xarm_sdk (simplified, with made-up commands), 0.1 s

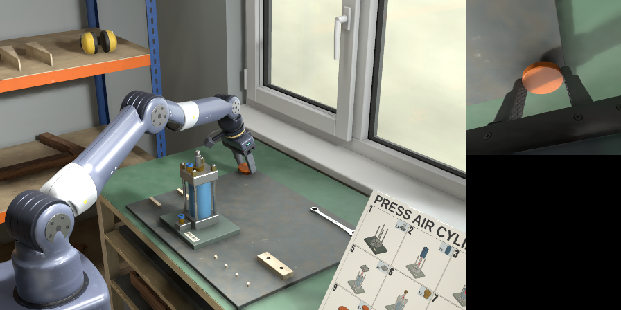R 762 221 38, 33 1 -94, -3 100 0, 50. Base. Camera -233 -1166 826, 52 76 -40, 82 -57 -2
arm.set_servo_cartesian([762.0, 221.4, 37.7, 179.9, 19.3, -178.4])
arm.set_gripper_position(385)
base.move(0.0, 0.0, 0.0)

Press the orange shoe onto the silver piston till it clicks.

arm.set_servo_cartesian([761.5, 221.6, 53.6, 180.0, 19.8, -178.4])
arm.set_gripper_position(308)
base.move(0.1, 0.1, 0.0)
